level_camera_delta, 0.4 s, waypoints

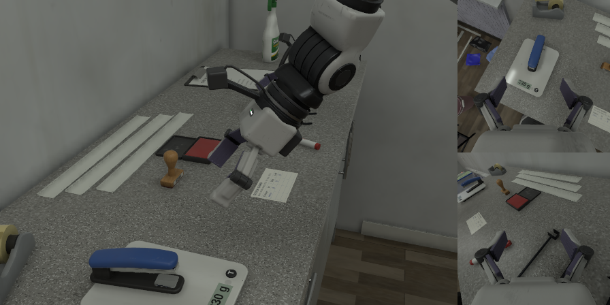R 103 440 1220, -77 40 -51, -46 21 86, 96. L -21 332 550, -63 77 -4, -7 0 100, 96. Camera 533, 0 46 89, 100 0 0

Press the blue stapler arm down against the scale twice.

done
